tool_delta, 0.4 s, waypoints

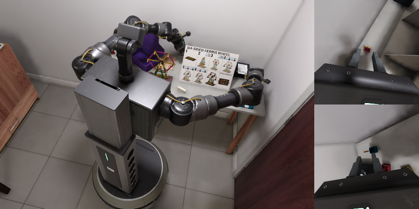R 720 1105 1073, 50 66 57, -14 71 -69, 30. L 266 1085 1282, 60 79 16, 12 11 -99, 34. Base. Camera 1174, 4 80 60, 100 -5 0

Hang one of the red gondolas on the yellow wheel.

R500499500 L501503551500500501500 B500500500
